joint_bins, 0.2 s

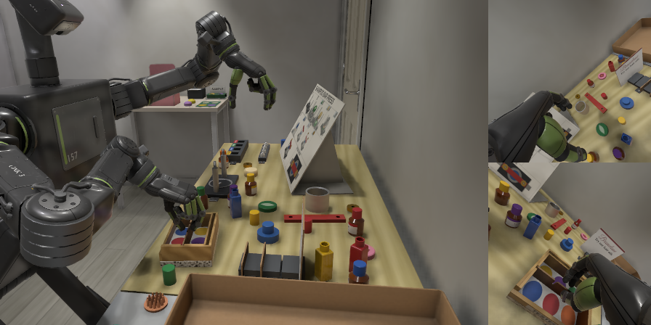R joints 76 28 -92 137 -149 95 -92, 362 -16 884, 13 2 -99, 95 29 13, 12, tips 15 33 125, 23 60 125, 6 60 126, -10 40 66, -21 39 60. L joints 106 55 -69 114 80 -97 56, 456 228 1123, 0 0 -100, -100 0 0, 80, tips 15 1 124, 23 -91 125, 6 -95 125, -10 -40 66, -22 -39 60. Torso joints 367. Base. Camera 711 -730 1306, -26 91 -33, 96 27 -3

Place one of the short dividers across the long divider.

138 145 141 137 150 125 120 32 128 128 128 128 128 128 128 128 128 128 128 128 128 128 128 123 118 124 133 118 130 143 156 128 121 128 128 136 128 128 135 128 128 128 128 128 128 128 128 128 128 128
